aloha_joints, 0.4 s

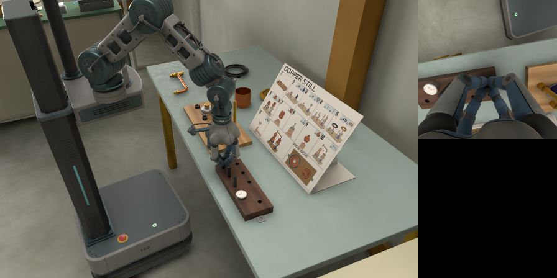R joints 103 -55 43 102 0 35 -76, 292 -459 783, 0 0 -100, 88 47 0, 5, tips 0 -12 157, 12 0 157, 0 12 157, -13 0 157. Torso joints 578. Base. Camera -124 -1236 1534, 34 72 -60, 89 -46 -4
[1.793, -0.960, 0.749, 1.776, 0.003, 0.613, -1.328, 0.03, 0.000, -0.012, 0.157, 0.012, 0.000, 0.157, 0.000, 0.012, 0.157, -0.013, 0.000, 0.157, 0.578, 0.000, 0.000, 0.000]

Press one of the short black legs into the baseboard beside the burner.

[1.790, -0.965, 0.623, 1.810, 0.004, 0.704, -1.321, 0.00, 0.000, 0.008, 0.145, -0.016, 0.000, 0.137, 0.000, -0.017, 0.137, 0.016, 0.000, 0.137, 0.578, 0.000, 0.000, 0.000]
